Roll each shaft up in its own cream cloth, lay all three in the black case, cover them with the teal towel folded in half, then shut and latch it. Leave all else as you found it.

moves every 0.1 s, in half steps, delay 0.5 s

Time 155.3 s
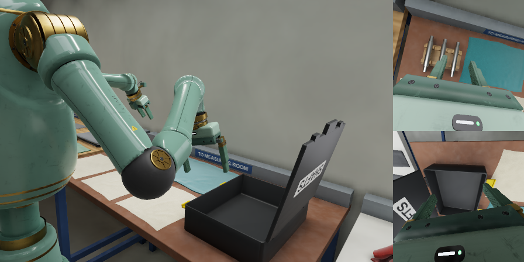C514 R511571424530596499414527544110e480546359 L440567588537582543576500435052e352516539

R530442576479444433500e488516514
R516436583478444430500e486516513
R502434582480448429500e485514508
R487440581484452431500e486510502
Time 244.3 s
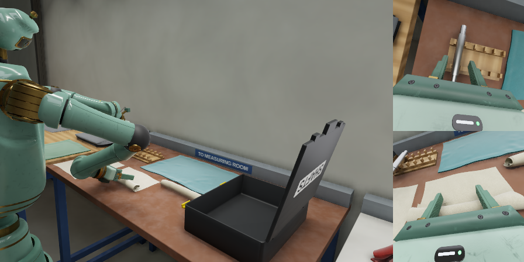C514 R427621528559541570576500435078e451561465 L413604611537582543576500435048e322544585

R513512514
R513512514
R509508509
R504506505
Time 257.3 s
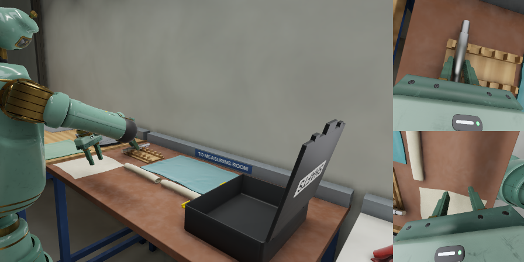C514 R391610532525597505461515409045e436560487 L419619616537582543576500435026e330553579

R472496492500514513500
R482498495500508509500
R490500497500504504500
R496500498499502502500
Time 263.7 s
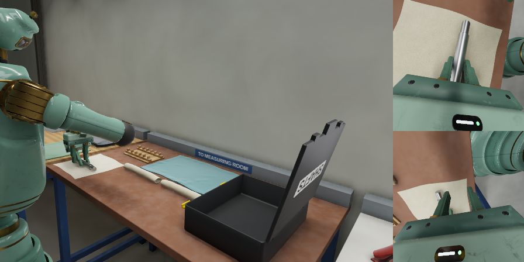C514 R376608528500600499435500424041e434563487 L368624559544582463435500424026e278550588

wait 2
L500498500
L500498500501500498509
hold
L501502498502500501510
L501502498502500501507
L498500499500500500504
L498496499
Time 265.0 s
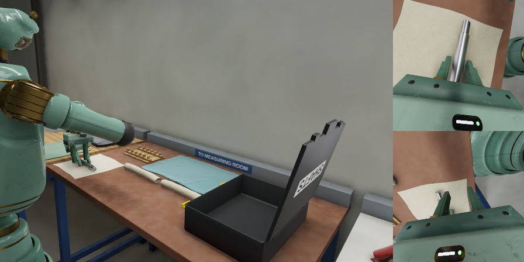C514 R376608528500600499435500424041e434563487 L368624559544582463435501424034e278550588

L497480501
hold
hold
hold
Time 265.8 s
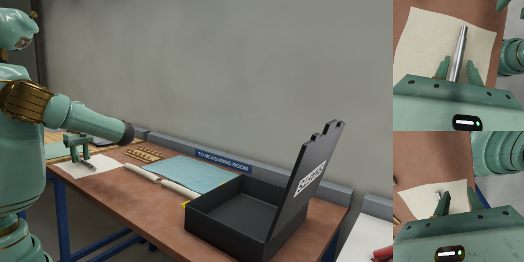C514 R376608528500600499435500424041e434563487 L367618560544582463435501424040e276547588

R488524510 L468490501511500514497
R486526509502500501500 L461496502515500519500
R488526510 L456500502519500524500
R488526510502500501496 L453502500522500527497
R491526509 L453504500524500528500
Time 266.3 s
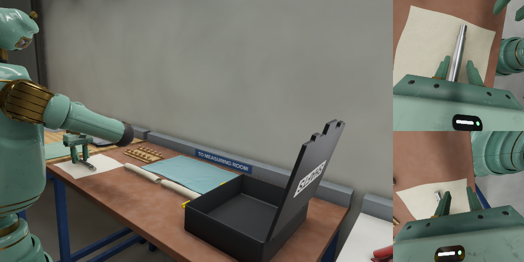C514 R375610529500600499435500424038e433565487 L366617560543583464435500424040e275546588

R493526505 L452506502524500528500
R496526503 L452504502524500528500
R498524499e489524490 L454504501522500527497
R500520500e490522488 L462508500518502523500
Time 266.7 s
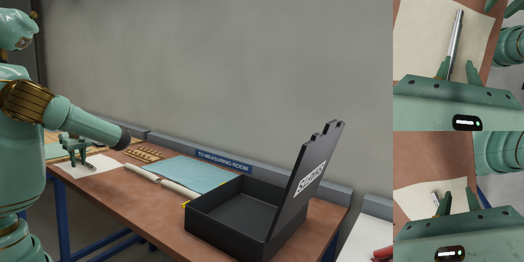C514 R373615531500600500435500424034e430569488 L358616560532591473435500424037e273542589

R500516500 L469514500512502515500
R500512500 L477520497508500511500
R498510499 L484524496
L490522497
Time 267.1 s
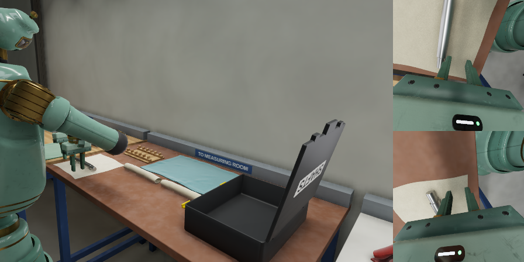C514 R371621532500600500435500424030e427573487 L348617561513599490436501423034e276539590

L492520498502500501500
L494514499
L496508498
L498504499
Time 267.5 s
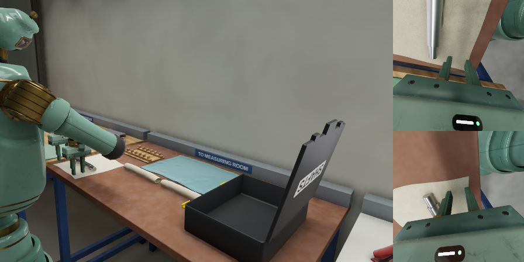C514 R371625532500600500435500424030e425576485 L341620561501600499435500424031e279539590

hold
hold
hold
R501500498 L501500498
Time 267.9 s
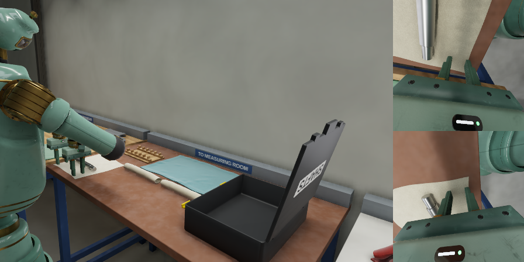C514 R371626532500600500435500424030e425577485 L339624561500600501435500424031e279541590

R501502498 L501502498
R500504500 L501504498
R500506500 L498504499
R500506500 L498504499
R500506500 L500504500
R498504499 L500504500
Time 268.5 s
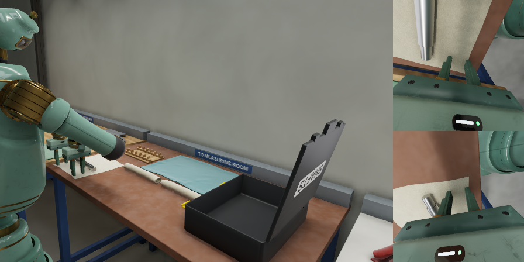C514 R371626532500600500435500424030e425577485 L339625561500600501435501424031e279541590

R499506497 L500504500
L500504500
L500506500
R498504499
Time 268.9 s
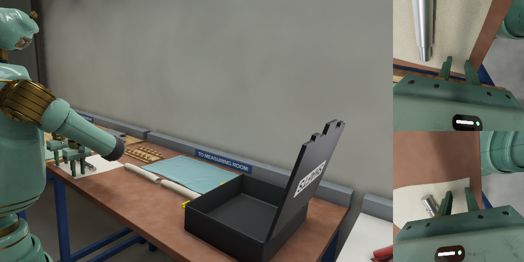C514 R371627533500600500435500424030e425577484 L339626560500600501436500424031e279542590

L500504500500500500497
R500504500500500500495 L501504503500500500494
R502504501 L503504504
R504504502500500500490 L503502504500500500495
R504504505 L503504506
R504504505500500500496 L503504506500500500495
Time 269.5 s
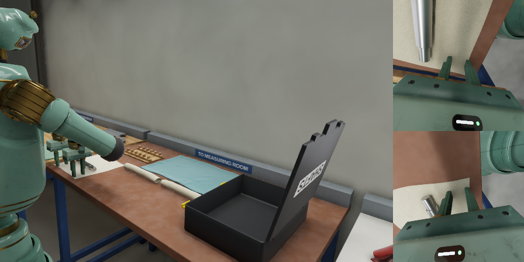C514 R371627533500600500435500424030e425577484 L339626560500600501435500424031e280542590

R504504505 L503504506
R504504505500500500493 L504502505500500500493
R506504505 L504504505
R504506505500502500495 L503504506
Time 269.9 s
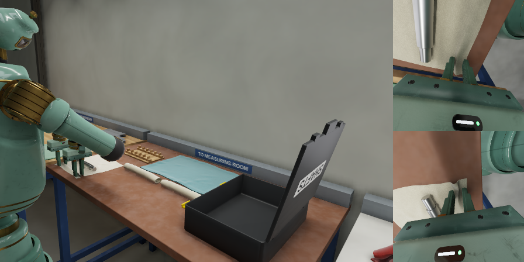C514 R371627533500600500435500424018e425577484 L339626561500600500435500424020e280542590

R504506505 L503504506
R505504503 L503504506500500500495
hold
hold
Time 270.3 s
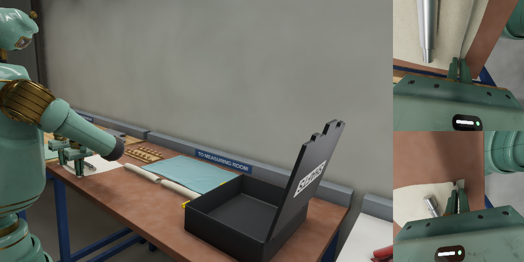C514 R372627534500600500436500424006e425577484 L340626562500600500435500424007e280542590

hold
L500504500
hold
hold
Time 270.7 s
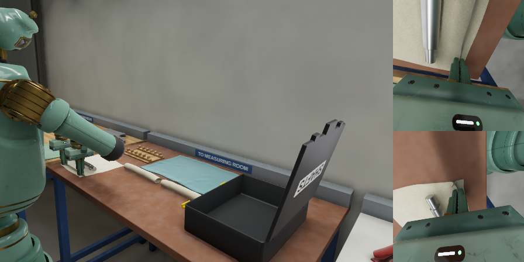C514 R373627535500600500435500424002e425577484 L341626563500600500435500424002e281542590

R502500501498498499500 L499498502
R504494502497498501500 L501492503499500502500
R503484504496500503500 L503484504496500503500
R503476504495500504500 L504476505495500504500
R503476504494500503500 L504474505493500505500
R505476507494500503500 L508476506493500505500
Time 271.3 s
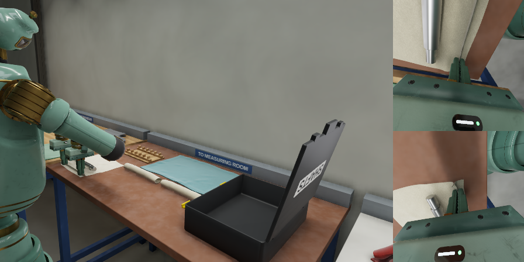C514 R373627535500600500435500424002e425577484 L341626563500600500435500424002e281542590

R507478508493500505500 L509478509493500505500
R509478509493500505500 L510478512495500506500
R508480511495500506500 L510482512494500508500
R510480512495500506500 L511484513492500507500
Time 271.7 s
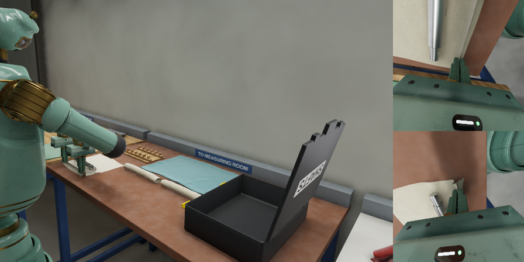C514 R374623536497600497435496424002e426575486 L342623564498600497435496424002e281540590

R511484513493500505500 L512486515492500507500
R512486515493500505500 L514488516493500505500
R512490515493500505500 L516490517493500505500
R514492516495500506500 L516494517492500507500
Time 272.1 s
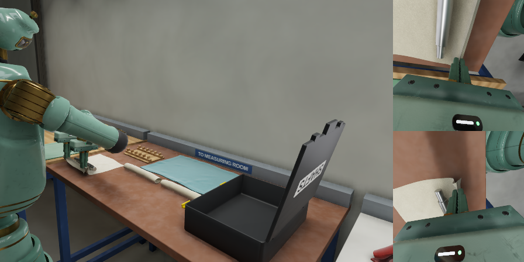C514 R376619538494600492436490424002e427571488 L344618566493599492436490424002e283537591

R514494516495500506500 L514500516492500507500
R514496516493500505500 L514502516492500507500
R514500516492500507500 L512506515491500509500
R514504516492500507500 L511508513491500509500
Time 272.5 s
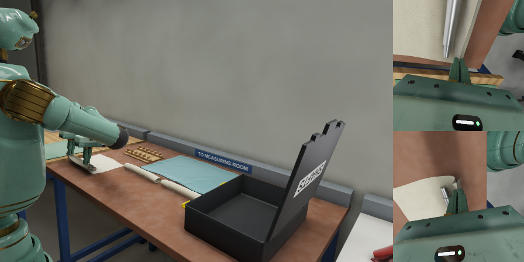C514 R378616541490599487436484425002e427568490 L347615569489598487436482425002e286535591

R514508516492500507500 L510510512491500509500
R512510515492500507500 L510512512489500508500
R511512514491500509500 L511514513489500508500
R510514512489500508500 L511514513491500509500
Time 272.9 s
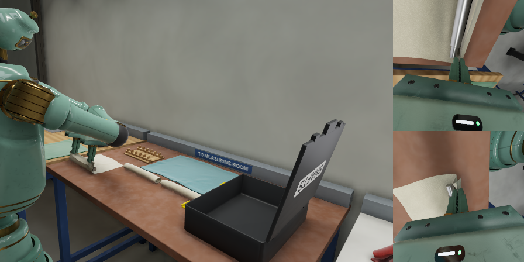C514 R381615544486597482437477426002e426566492 L350615573483597480437474426002e291535592

R509514509489500508500 L510510512495500506500
R509514509492500507500 L505506507495500504500
R507510508495500506500 L503502504
R506508505495500504500
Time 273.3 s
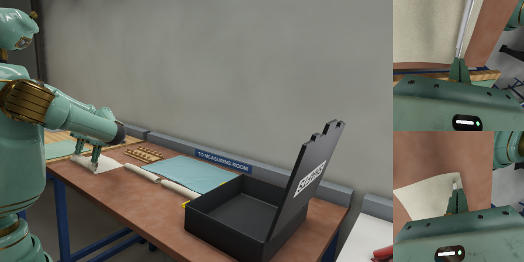C514 R384617548480595476439469427002e424565494 L352618576477593473439464429002e297537591

L500500500
R500502500
hold
hold
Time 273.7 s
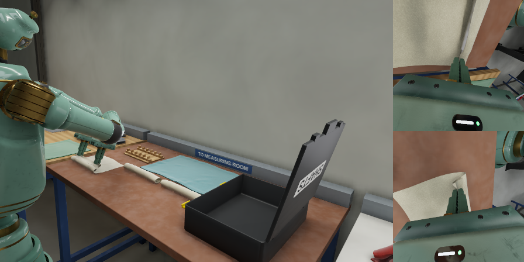C514 R386620550474591469441459430002e419565497 L354620578473591468441458431002e303539591

R500500500 L500500500
R502500501500500500510 L502500501500500500510
R503502504500500500505 L503502504500500500505
R503502504 L503502504500500500505
R503500504500500500507 L503502504
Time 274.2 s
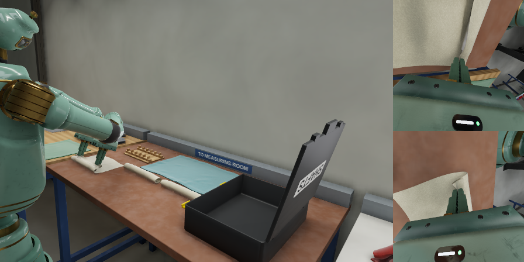C514 R386621550473591467442458431002e417565498 L354620578473591468441458431002e303540591

R503500504500500500513 L504500502500500500511
R503498504 L504500502
R503496504500500500503 L503498504500500500503
R506490505 L504490505
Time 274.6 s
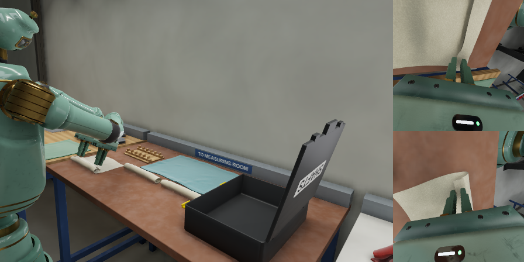C514 R387621551473591467441458431003e417565498 L354620578473591468441458431003e303540591

R507484508 L507482508
R507476508 L509476509
R509474509501500498503 L509474509500500500503
R507478508 L507478508
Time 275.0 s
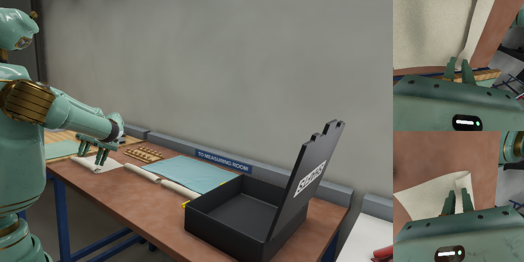C514 R387622552473591467442457431016e416564499 L355621579473591468441458431016e304540590

R503484506 L506484505
R501492503 L503490504
R502496501 L500496500
hold
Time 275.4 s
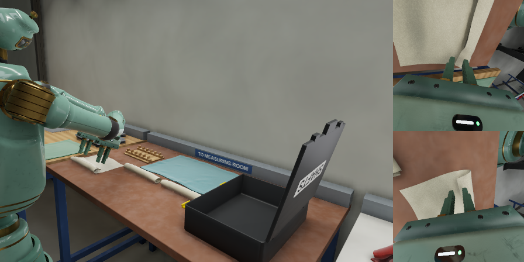C514 R389618553473590467442457431019e416562500 L356618581473591468441458431019e305539590

hold
R505496496503500499500 L499500497503504499500
R511492492504500497503 L501500498505508498504
R520488488506500497500 L503498495511512497500
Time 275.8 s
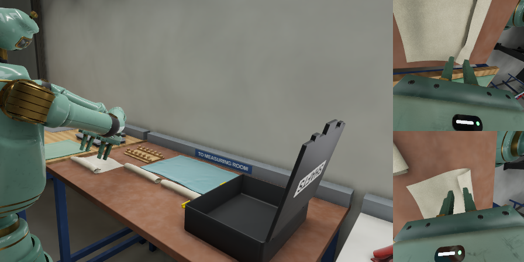C514 R390615555474591467441458431022e416560502 L358614582473591468441458431022e306537591

R531484484508500493503 L502498492515516497504
R539480482512502490500 L503498490518522496500
R545476478512502490504e552504464 L506498489521528495504e507484499
R546474476512500490500 L506498489523528494500
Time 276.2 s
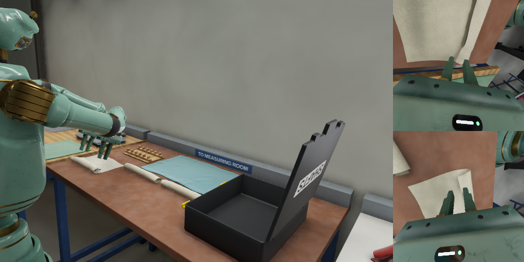C514 R391615555474591468441459430022e417560501 L358614582473591470440459432024e306537591

R546474476513500489503 L504498488523528494504
R547476479513500489500 L506496489523528494500
R547482479512500490505 L506496489522528496504
R549490483509500491500 L506496489522528496500
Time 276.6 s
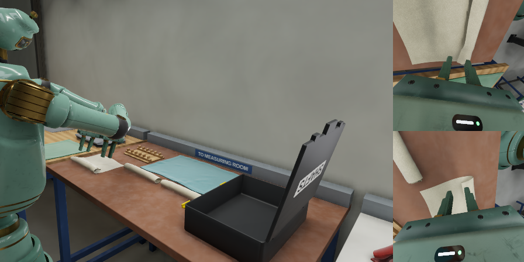C514 R398611552479595475438468428032e425560496 L358614581472595484430469436034e306536591

R553494485508500493505 L506496489523528494504
R555500486508500493500 L506496489523528494500
R557504486507500495505 L506496489523526494504
R556504488505500494500 L508496488522528493500
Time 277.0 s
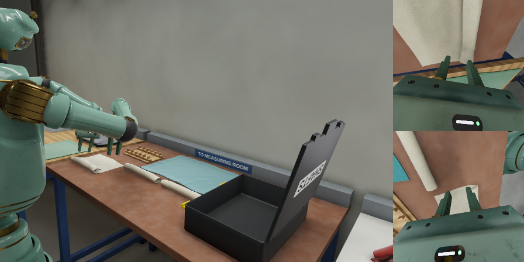C514 R408606547487598485436480426040e436560488 L359614579475597506416482448042e307533591

R557504489506500492505e513512471 L508496488522528493504
R556504488508500493500 L506496488522528496500
R554504487507500495504 L507494486522526496504
R548504489505500494500 L509494487523528494500
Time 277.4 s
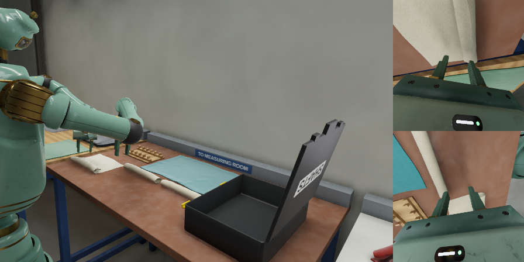C514 R419605544492599491435488425050e442560481 L361613576483595527407493464050e310532590

R540502492505500494500 L508494488523528494504
R530500495505500496500 L508496488522528496500
R518500496 L509494487522526496505
R511500497 L510494485523526494500
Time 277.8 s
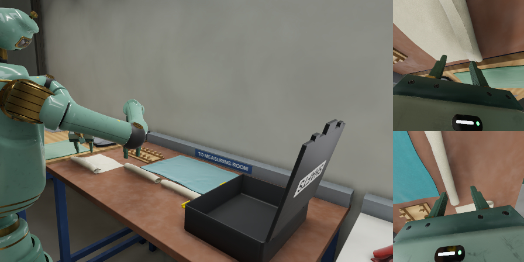C514 R431606542497600496435495424059e446562474 L362612574494589544401502484058e313531589

L508494484523528494503
L507496486523528494500e512526495
L508498488523528494503e499542497
L508502488522528496500e492552498
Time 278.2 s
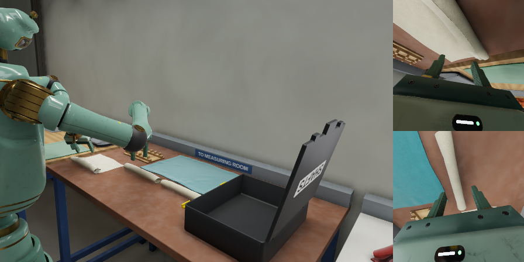C514 R439607540500600500435500424059e448563470 L365611571508581558400507504068e318532588

L508506488523528494500e488554498
L508508488523528494500e483554498
L508508488523528494505e481550497
L508508488523528494500e481544497
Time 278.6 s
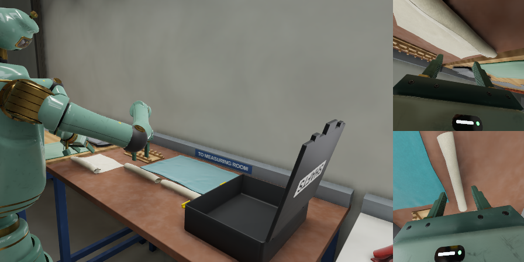C514 R440607540500600500435500424059e448563469 L366611568524569568404508525073e323534586

R500500500 L506510488522528493500e484538496
L506510489519524494500e484532496
L503512490515518497500e485528494
L500512491510512498500e488522496
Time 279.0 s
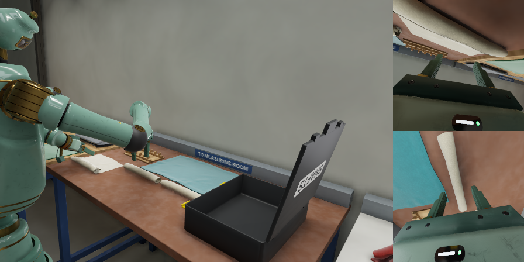C514 R440607540500600500435500424059e448563469 L368612566541557572411506546079e320545585

L497510492505508498500e490518497
L497508496e488516498
L498506499e489512499
Le494508499
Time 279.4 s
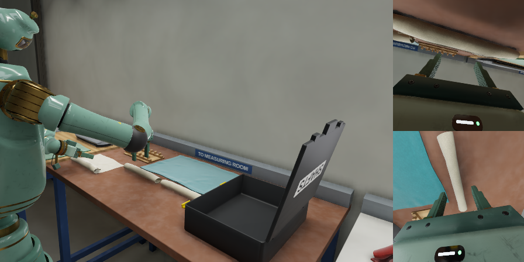C514 R440607540500600500435500424059e448563469 L370614564556544570421502561078e317554585

hold
hold
hold
hold
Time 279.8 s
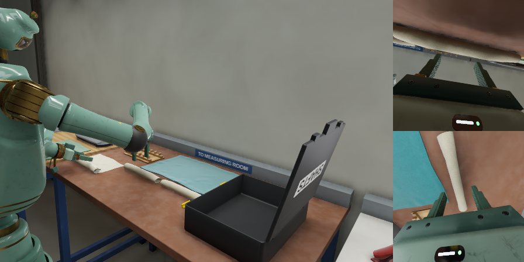C514 R440607540500600500435500424059e448563469 L370616563559541569424500565078e314558584

L499502497
L499504497e488512498
L497504496e483516498
L496504498e486514497
L499502497e488512498
L499504497e488512498
L496504498e488510496
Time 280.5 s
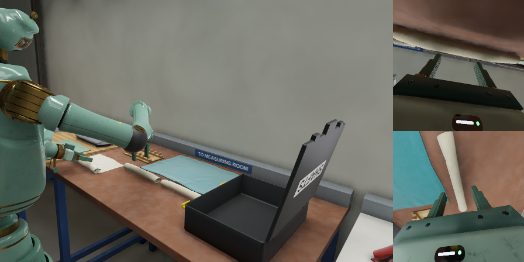C514 R440607540500600500435500424059e448563469 L370617563559541569424500565078e314559584

L496504498e488510496
Le488512496
L499504497
hold
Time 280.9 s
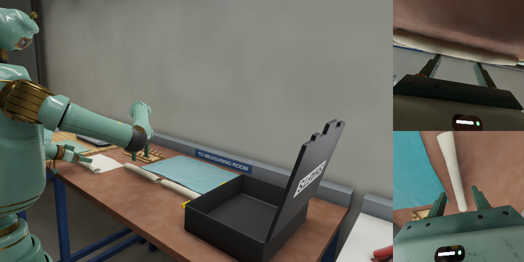C514 R440607540500600500435500424059e448563469 L370618562559541569424500565078e310562583

L500500500500500500500
hold
L498500499
hold
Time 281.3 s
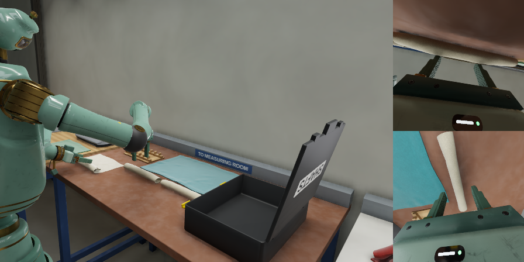C514 R440607540500600500435500424059e448563469 L369618562559541570424500565078e308564583

hold
hold
L498500499499500502500
hold
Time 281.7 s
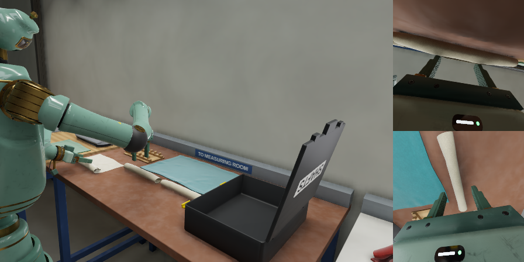C514 R440607540500600500435500424059e448563469 L369618562559540570424500565078e308565583

L498502499
hold
hold
L502504501
L504504505
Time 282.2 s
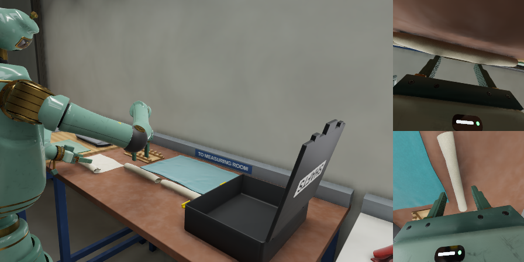C514 R440607540500600500435500424059e448563469 L369618562559541570424500565078e307565583

L507506508
L510508512
L511508514
L511506514
L509508514
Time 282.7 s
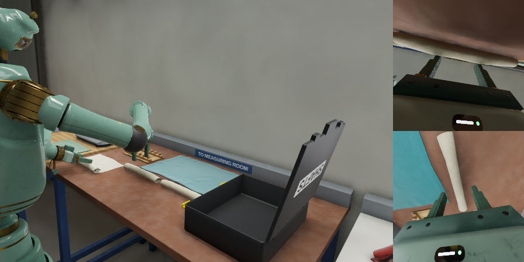C514 R440607540500600500435500424059e448563469 L370618563559541570424500565078e308564583

L510508512
L510508512
L509508514
L511510514
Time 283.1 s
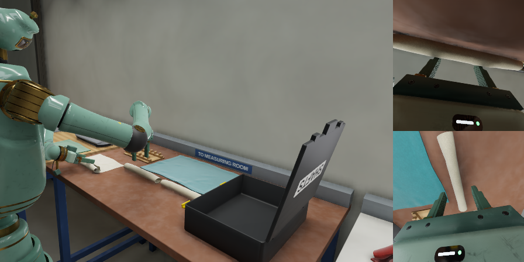C514 R440607540500600500435500424059e448563469 L372619565559541570424500565078e309563583

L511510514
L509510514
L509510514
L509508514
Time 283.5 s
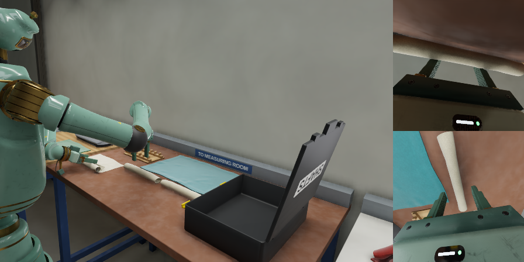C514 R440607540500600500435500424059e448563469 L374620568559541569424500565078e310561584

L511510514
L511510514
L511510514
L511510514
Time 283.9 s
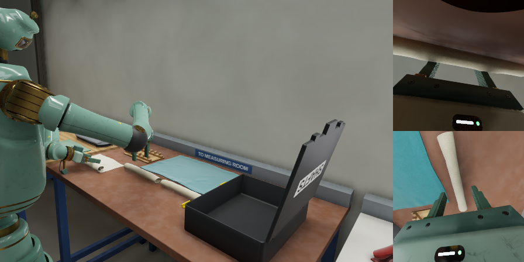C514 R440607540500600500435500424059e448563469 L377621571559541569424500565078e312559584

L510510516
L510510516
L510510516
L508508511
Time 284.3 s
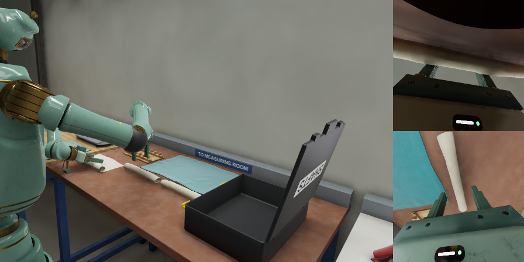C514 R440607540500600500435500424059e448563469 L379622573559541569424500565078e313557584

L505506507
hold
hold
hold
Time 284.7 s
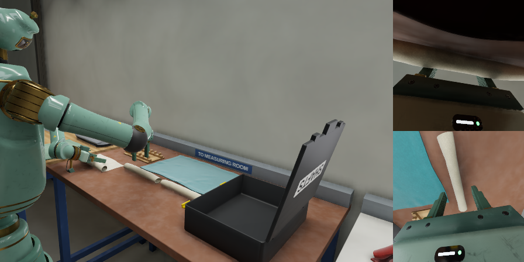C514 R440607540500600500435500424059e448563469 L382623577559541569424500565078e315556585

hold
L501498503
L499496502e488508501
L494488495e472518501
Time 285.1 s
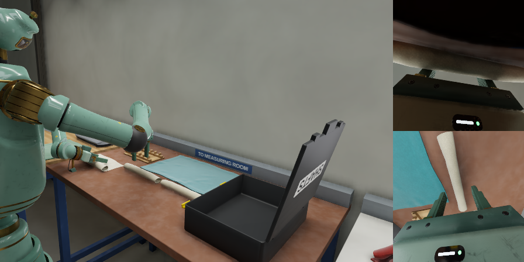C514 R440607540500600500435500424059e448563469 L383623578559541569424500565078e315555585

L486482484e463524501
L475476469e460528499
L470476462
L471482465
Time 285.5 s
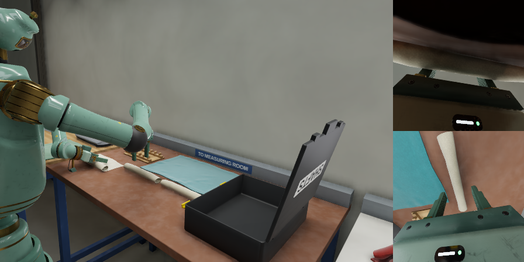C514 R440607540500600500435500424059e448563469 L383623578559542569424500565078e315555585

L476490472
L486498484
L495506493
hold
